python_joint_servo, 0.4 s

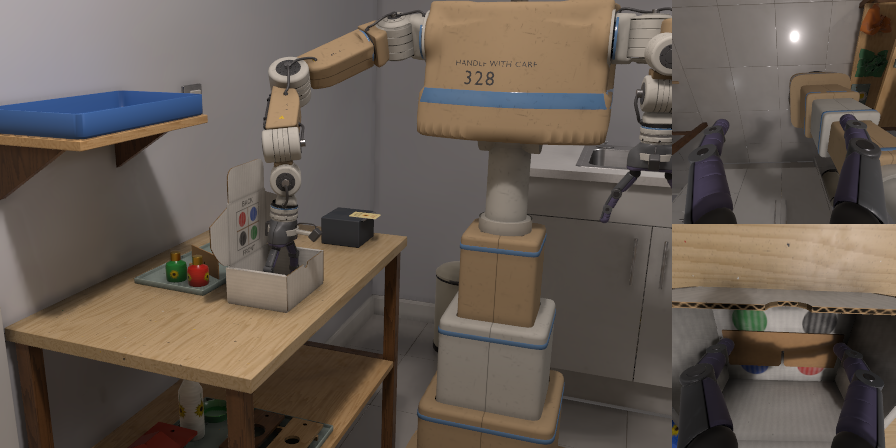R joints 66 44 -103 68 -58 -9 116, 384 -421 27, 0 -7 -100, 100 -2 0, 119, tips 0 -68 146, 0 68 147. L joints 93 52 -100 133 -83 -4 -99, 279 300 217, 0 0 -100, 0 -100 0, 126, tips 0 75 146, 0 -74 147. Torso joints 649. Base. Camera 1704 236 574, -89 -36 -27, -37 93 0
right.servo_j([1.157, 0.767, -1.794, 1.194, -1.013, -0.163, 2.024])
right.gripper.move(0.119)
right.move_thumb(0.000, -0.068, 0.146)
right.move_index(0.000, 0.068, 0.147)
left.servo_j([1.623, 0.902, -1.739, 2.327, -1.454, -0.067, -1.722])
left.gripper.move(0.126)
left.move_thumb(0.000, 0.075, 0.146)
left.move_index(0.000, -0.074, 0.147)
torso.move(0.649)
base.move(0.000, 0.000, 0.000)

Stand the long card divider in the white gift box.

right.servo_j([1.153, 0.791, -1.792, 1.162, -0.994, -0.123, 1.972])
right.gripper.move(0.126)
right.move_thumb(0.000, -0.075, 0.146)
right.move_index(0.000, 0.074, 0.146)
